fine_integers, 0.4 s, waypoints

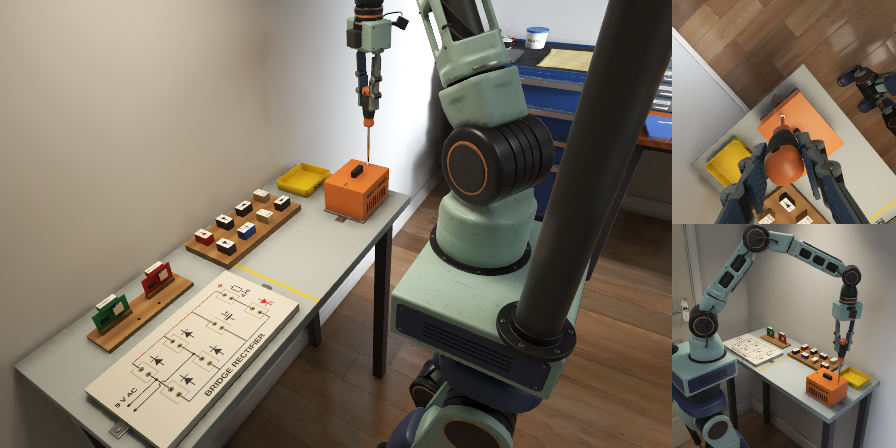R 424 -366 275, -1 1 -100, -90 43 1, 33. Base. Camera -75 551 655, 45 -67 -59, -85 -53 -4
42427,-36568,27475,16698,-26605,-161,3280,0,0,0

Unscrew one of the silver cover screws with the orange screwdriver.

42379,-36475,27474,3493,-31283,-96,2381,22,8,-3
